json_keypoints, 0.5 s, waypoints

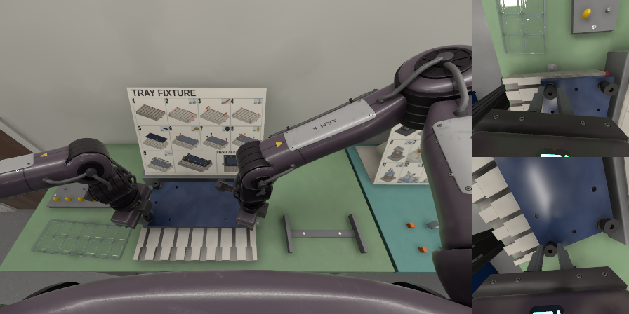R 326 -38 80, 0 0 -100, 94 -33 0, 27. L 328 278 81, -1 0 -100, 99 -16 -1, 25. Base. Head 0 54. Camera 128 2 674, 59 0 -81, 0 -100 0
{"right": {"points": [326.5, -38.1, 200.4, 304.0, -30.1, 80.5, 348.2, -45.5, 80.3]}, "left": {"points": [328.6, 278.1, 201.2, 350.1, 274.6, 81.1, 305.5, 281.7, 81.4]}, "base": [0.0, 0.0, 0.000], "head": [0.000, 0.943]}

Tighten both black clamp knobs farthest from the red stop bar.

{"right": {"points": [327.0, -38.4, 200.1, 325.8, -28.5, 80.1, 326.8, -49.0, 80.1]}, "left": {"points": [329.6, 277.5, 201.3, 331.6, 268.5, 81.3, 325.7, 287.6, 81.4]}}
